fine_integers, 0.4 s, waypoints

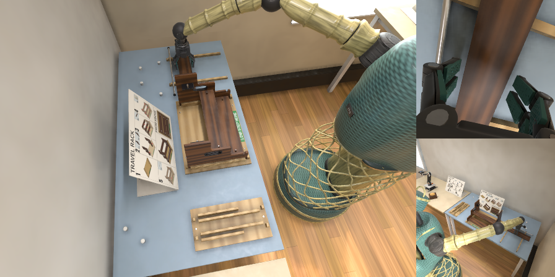R 960 -498 46, 0 0 -100, -98 -22 0, 88. Base. Camera 783 599 1059, 1 -49 -87, -100 -3 0
95973,-49803,4550,-24465,19658,18,8836,0,0,0

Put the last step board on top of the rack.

95996,-49835,2256,-24458,19657,6,8836,-14,0,0
